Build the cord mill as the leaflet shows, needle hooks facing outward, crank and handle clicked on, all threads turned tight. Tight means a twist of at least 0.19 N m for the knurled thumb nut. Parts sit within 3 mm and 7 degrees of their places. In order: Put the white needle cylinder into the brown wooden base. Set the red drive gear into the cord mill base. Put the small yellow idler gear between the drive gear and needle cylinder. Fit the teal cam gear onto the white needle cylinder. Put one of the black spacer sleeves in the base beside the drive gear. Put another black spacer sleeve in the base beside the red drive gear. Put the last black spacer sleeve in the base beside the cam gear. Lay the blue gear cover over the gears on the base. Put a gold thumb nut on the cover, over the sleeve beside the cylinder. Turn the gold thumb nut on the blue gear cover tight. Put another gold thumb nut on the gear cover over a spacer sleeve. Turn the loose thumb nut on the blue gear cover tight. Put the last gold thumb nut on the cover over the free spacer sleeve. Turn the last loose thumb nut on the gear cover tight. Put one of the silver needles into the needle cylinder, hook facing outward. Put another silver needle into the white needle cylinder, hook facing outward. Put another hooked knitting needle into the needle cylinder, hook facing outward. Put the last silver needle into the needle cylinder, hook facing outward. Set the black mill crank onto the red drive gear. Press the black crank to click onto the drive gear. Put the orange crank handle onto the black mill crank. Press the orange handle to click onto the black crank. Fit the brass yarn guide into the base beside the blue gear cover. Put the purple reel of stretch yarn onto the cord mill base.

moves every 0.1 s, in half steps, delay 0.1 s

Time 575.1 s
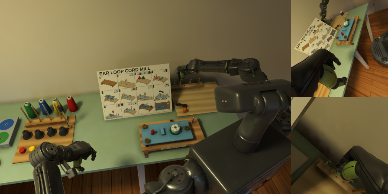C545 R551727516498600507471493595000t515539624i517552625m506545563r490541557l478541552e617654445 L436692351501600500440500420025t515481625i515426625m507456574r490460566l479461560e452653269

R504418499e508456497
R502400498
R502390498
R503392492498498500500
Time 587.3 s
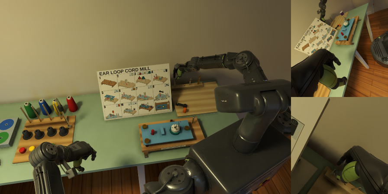C545 R543724516478598500471493595007t515531624i516562626m506543574r490540566l478539560e609644444 L435692351501600500440500420025t515481625i515426625m507456574r490460566l479461560e452653269

R502498498
R502504498
R503518496e504520503
R503532496e507536505
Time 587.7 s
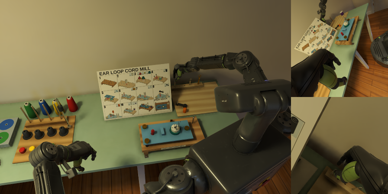C545 R543725515478598500471493595007t515531624i516562626m506543574r490540566l478539560e609644444 L436692351501600500440500420025t515481625i515426625m507456574r490460566l479461560e452653269

R504538499e503538505
R504532501t500504500i500495500e502532502
R504526499e504530503
R504514499t500504500i501494500
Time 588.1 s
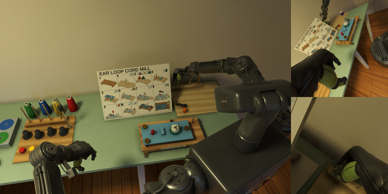C545 R543733515478598500471493595004t515533624i516560626m506543574r490540566l478539560e610651445 L436692351501600500439500420025t515481625i515426625m507456574r490460566l479461560e452653269

R502506498t500504500i501494500
Rt500504500i501494500
Rt500504500i500495499
Rt500504500i500498499
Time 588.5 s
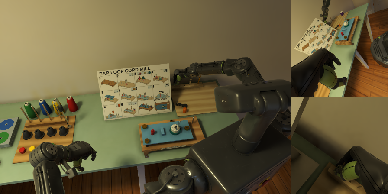C545 R543734515478598500471493595000t515537624i516554626m506543574r490540566l478539560e610653445 L436692351501600500440500420025t515481625i515426625m507456574r490460566l479461560e452653269

Rt500501500i500496499
Rt500504498i501492497m500500499r500500499l500500499
Rt501508497i502487496m500500497r500500497l500500497
Rt501511496i502486495l501500497
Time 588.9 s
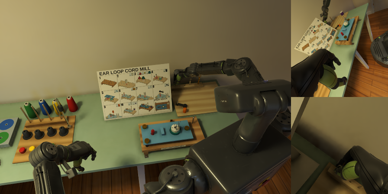C545 R543735515478598500471493595000t515538624i516553626m506543574r490540566l478539559e610653445 L436692351501600500440500420025t515481625i515426625m507456574r490460566l479461560e452653269

Rm500500497r500500497
Rm500500497r500500497l501501498
Rm500500497l501500498
Rm500500497r500500497l500500498
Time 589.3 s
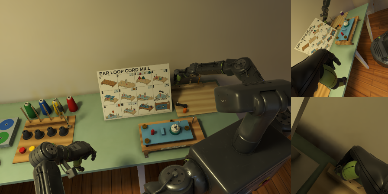C545 R543735515478598500471493595000t515538624i517551626m506543569r490540562l479540556e610653445 L436692351501600500440500420025t515481625i515426625m507456574r490460566l479461560e452653269

R502496498m500500497r500500497l500500498
R504490499
R504484499m500500497r500501497l500501498e514502500
R502476498
